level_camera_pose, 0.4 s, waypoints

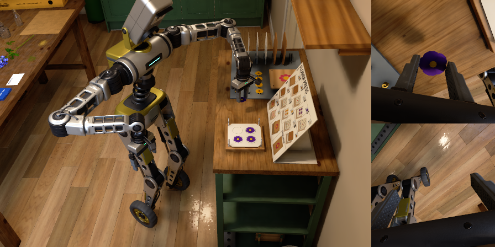R -261 1128 1050, 0 100 0, -59 0 -81, 110. L 200 1151 1460, 0 100 0, -77 0 -64, 40. Base. Camera 1253, -5 67 74, 100 8 0
R435782513500600500441500419110 L550788615500600500423500436040 B500500500

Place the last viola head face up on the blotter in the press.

L541789579500600500424500435039
